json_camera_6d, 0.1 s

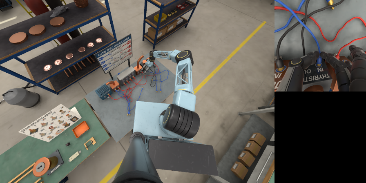R 146 -319 1341, -20 49 85, -72 52 -46, 0, tips 0 -14 176, 30 99 174, 0 9 179, -30 100 174. Base. Head 5 68. Camera 1180, 0 -38 -92
{"arm": {"position": [0.146, -0.319, 1.341], "rotation": [0.667, 0.703, -0.248, -0.719, 0.520, -0.462], "gripper": 0.000, "thumb": [0.000, -0.014, 0.176], "index": [0.030, 0.099, 0.174], "middle": [0.000, 0.009, 0.179], "ring": [-0.030, 0.100, 0.174]}, "base": [0.000, 0.000, 0.000], "head": [0.095, 1.179]}

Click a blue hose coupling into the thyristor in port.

{"arm": {"position": [0.146, -0.321, 1.338], "rotation": [0.667, 0.704, -0.245, -0.718, 0.520, -0.462], "gripper": 0.017, "thumb": [0.000, -0.023, 0.176], "index": [0.030, 0.119, 0.162], "middle": [0.000, 0.021, 0.178], "ring": [-0.030, 0.120, 0.161]}, "base": [0.000, 0.000, 0.000], "head": [0.093, 1.178]}
